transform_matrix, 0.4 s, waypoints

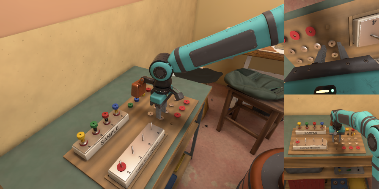R 752 -16 771, 0 0 -100, 28 96 0, 37. Camera 646 530 1279, 27 -76 -59, -95 -30 -4
matrix: -0.961 0.277 0.002 0.752 0.277 0.961 -0.002 -0.016 -0.003 -0.001 -1.000 0.771; gripper: 0.037

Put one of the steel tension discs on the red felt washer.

matrix: -0.961 0.277 0.002 0.753 0.277 0.961 -0.003 -0.014 -0.003 -0.002 -1.000 0.748
